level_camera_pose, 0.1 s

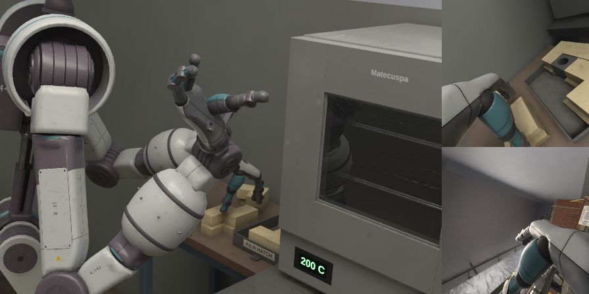R 18 231 1072, 50 -56 -67, -86 -43 -28, 119, tips 21 -14 152, 30 130 154, 6 130 155. L 86 752 1758, -9 99 11, -79 0 -61, 113, tips 21 8 153, 30 -125 155, 6 -124 155. Base. Camera 1642, 1 31 95, 100 -3 0
R504558518550444433414457472119t500500500i500500500m500500500 L522688690491599511421500439113t500500500i500500500m500500500 B500500500

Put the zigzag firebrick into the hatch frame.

L521693690492599512423501437113t500500501
